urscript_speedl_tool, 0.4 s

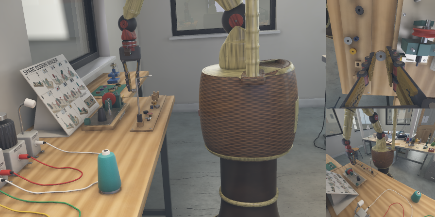R -160 359 1653, 0 100 0, -100 0 1, 22. Base. Camera 471, -2 28 96, 100 7 0

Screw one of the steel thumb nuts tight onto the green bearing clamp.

speedl(in_tool([-0.002, 0.196, -0.050, -0.02, 0.00, -0.68]), a=5)
rq_move(228)
set_base([0.000, 0.000, 0.000])
